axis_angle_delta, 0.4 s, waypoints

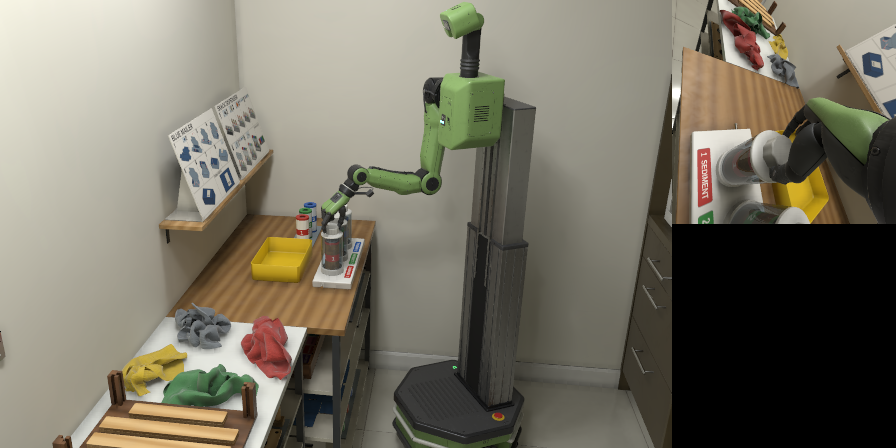R 503 -143 206, 8 -20 -98, 94 34 1, 33, tips 14 13 124, 16 78 125, 6 44 64, -10 41 57. Base. Camera 1222 2078 1141, -29 -88 -37, -95 32 -1

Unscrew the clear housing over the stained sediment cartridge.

position: -0.8 0.4 0.0; rotation: 0.59 0.12 -0.80 20.0; gripper: 5.7; thumb: 0.1 -1.5 0.0; index: 0.0 1.6 0.1; middle: 0.0 0.0 1.0; ring: 0.0 -0.1 0.8
base: 0.0 0.0 -0.1
